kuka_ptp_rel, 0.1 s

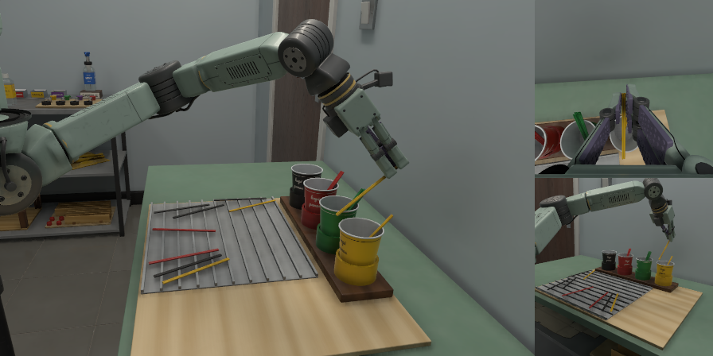R joints -38 110 75 88 99 75 -52, 895 -115 242, 65 -12 -75, -10 -99 8, 7. Torso joints 517. Base. Camera 539 -736 455, 20 92 -35, 98 -20 4

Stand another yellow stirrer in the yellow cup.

PTP_REL {A1 -1.16, A2 -0.81, A3 1.31, A4 4.11, A5 5.46, A6 -3.00, A7 -3.56}
GRIP(8.2)
